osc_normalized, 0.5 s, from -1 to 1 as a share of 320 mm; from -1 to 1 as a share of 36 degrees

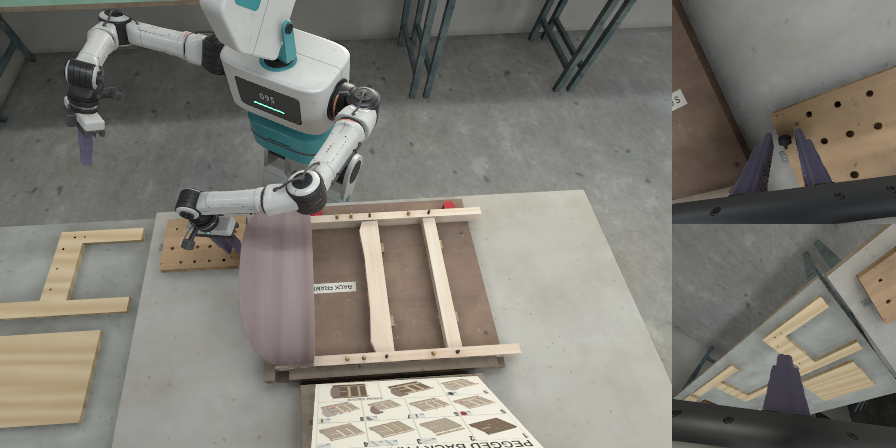R 493 -419 1055, 47 -17 -87, 34 94 0, 0. L 478 31 861, -6 19 -98, 29 -94 -20, 33. Base. Camera 761 532 1911, -42 -22 -88, -46 89 0

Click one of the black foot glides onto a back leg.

[0.000, 0.000, 0.000, 0.000, 0.000, 0.000, 0.99, -0.004, 0.008, -0.053, 0.008, -0.010, 0.009, 1.00, 0.000, 0.000, 0.000]
